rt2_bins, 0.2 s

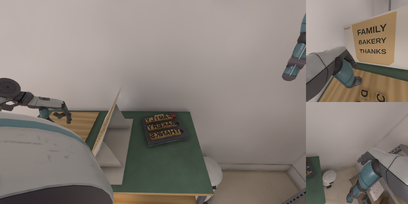R 596 75 1374, 0 0 -100, 100 0 0, 119, tips 21 -14 152, 30 130 154, 6 130 155. L 141 742 983, 1 -15 -99, -100 5 -2, 19, tips 21 -30 153, 22 -86 155, 9 -54 93. Base. Camera 152 64 1493, 53 60 -60, 75 -66 0

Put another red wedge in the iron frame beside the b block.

0 128 128 128 128 128 128 0 128 128 128 128 128 128 128 128 128 119 139 115 108 131 57 212 128 128 128 128 128 128 128 128 128 128 128 128
